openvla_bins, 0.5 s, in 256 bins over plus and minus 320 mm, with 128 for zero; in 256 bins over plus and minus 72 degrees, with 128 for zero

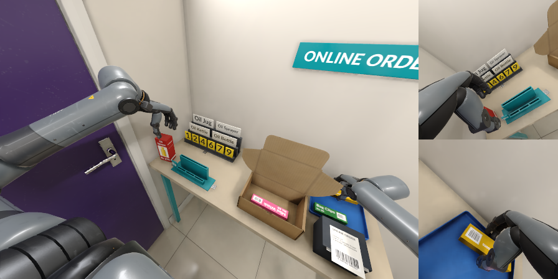R 595 242 645, 1 78 62, 43 -57 70, 49, tips 17 14 124, 27 79 125, 6 79 125, -16 80 121. L -167 -36 538, 0 80 60, -50 52 -69, 55, tips 17 -11 124, 27 -83 125, 6 -82 125, -16 -83 121. Base. Camera 610, 0 -80 -60

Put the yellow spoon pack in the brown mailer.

126 131 125 128 128 128 132 128 128 128 128 128 128 128 128 128 128 128 128 128 128 128 128 128 128 146 128 128 128 128 128 128 128 128 128 128 128 128 128 128 128
